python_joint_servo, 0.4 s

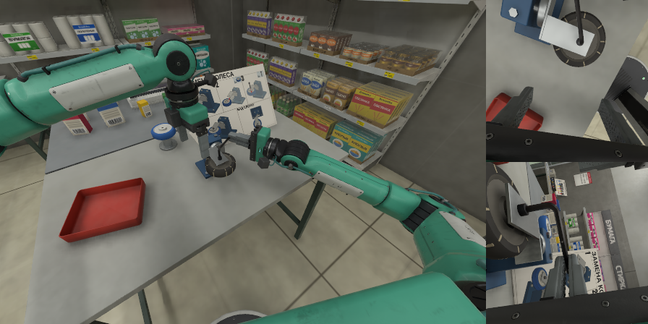R joints 45 48 -52 115 -126 12 99, 631 -84 1021, 61 80 0, 0 0 100, 6. L joints 101 22 -82 98 101 -101 20, 544 34 1074, 0 1 -100, -84 -55 0, 90. Torso joints 581. Base. Camera 137 -18 1377, 71 -15 -69, -20 -98 0
right.servo_j([0.783, 0.832, -0.914, 2.012, -2.195, 0.216, 1.736])
right.gripper.move(0.006)
left.servo_j([1.758, 0.388, -1.433, 1.708, 1.770, -1.758, 0.356])
left.gripper.move(0.090)
torso.move(0.581)
base.move(0.000, 0.000, 0.000)

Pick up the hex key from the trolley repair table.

right.servo_j([0.781, 0.834, -0.919, 2.008, -2.191, 0.209, 1.729])
right.gripper.move(0.000)
